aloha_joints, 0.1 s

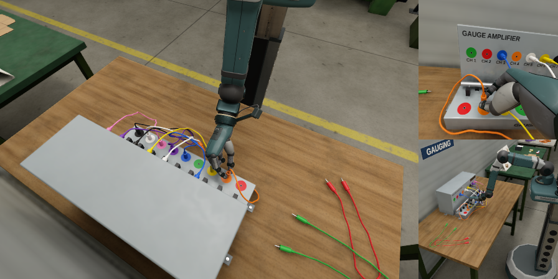R joints -5 72 97 -46 46, 684 94 902, 40 47 -78, 86 -50 14, 2, tips 15 35 124, 16 58 125, 6 45 62. Torso joints 829. Camera 929 135 1447, -51 -20 -83, -35 94 -1
[-0.094, 1.258, 1.685, -0.798, 0.803, 0.02, 0.015, 0.035, 0.124, 0.016, 0.058, 0.125, 0.006, 0.045, 0.062, 0.829]

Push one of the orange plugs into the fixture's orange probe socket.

[-0.094, 1.272, 1.674, -0.803, 0.805, 0.00, 0.016, 0.046, 0.121, 0.018, 0.047, 0.121, 0.007, 0.045, 0.062, 0.829]
